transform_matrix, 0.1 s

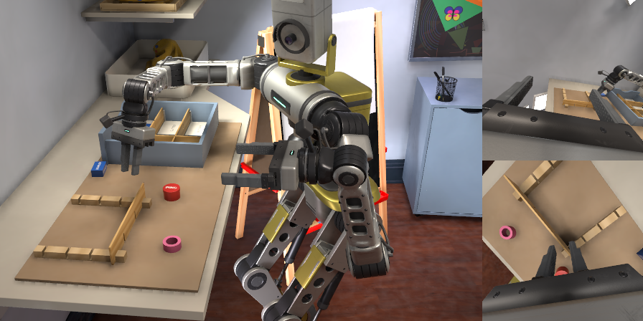R 513 -77 149, 22 17 -96, 58 -81 -1, 26. L 380 377 369, 83 -55 -7, -56 -83 -1, 110. Base. Camera 688 1212 859, -31 -82 -48, -93 36 -1
right matrix: 0.781 0.583 0.223 0.513 0.558 -0.812 0.169 -0.077 0.280 -0.007 -0.960 0.149; gripper: 0.026
left matrix: 0.055 -0.555 0.830 0.380 -0.044 -0.832 -0.553 0.377 0.997 -0.006 -0.071 0.369; gripper: 0.110
base: 0.000 0.000 0.000

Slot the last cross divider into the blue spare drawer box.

right matrix: 0.660 0.733 0.161 0.539 0.711 -0.680 0.179 -0.020 0.241 -0.004 -0.971 0.138
left matrix: 0.055 -0.556 0.829 0.380 -0.044 -0.831 -0.554 0.377 0.998 -0.006 -0.070 0.369
